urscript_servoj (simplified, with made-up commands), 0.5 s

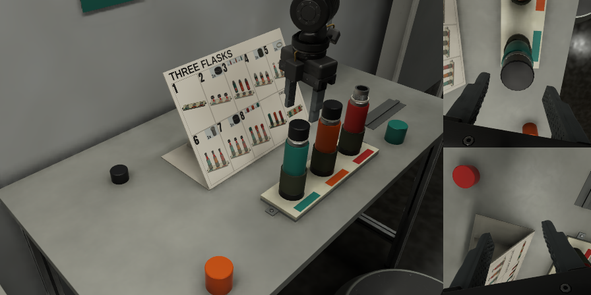R joints 131 53 -126 121 -77 19 64, 438 -381 271, 0 0 -100, -100 3 0, 56. L joints 125 9 -122 117 -52 20 -118, 445 86 246, 0 0 -100, -74 68 -1, 62. Torso joints 760. Base. Camera 434 860 687, 18 -79 -58, -97 -23 0
right: servoj([2.2814, 0.9263, -2.1923, 2.1068, -1.3440, 0.3353, 1.1204])
right: rq_move(125)
left: servoj([2.1879, 0.1520, -2.1318, 2.0351, -0.9027, 0.3533, -2.0542])
left: rq_move(112)
set_torso([0.760])
set_base([0.000, 0.000, 0.0000])

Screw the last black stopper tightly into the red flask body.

right: servoj([2.2764, 0.9310, -2.1973, 2.0940, -1.3431, 0.3329, 1.1035])
left: servoj([2.1830, 0.1394, -2.1328, 2.0147, -0.9040, 0.3617, -2.0599])
set_base([0.055, -0.001, -0.0517])
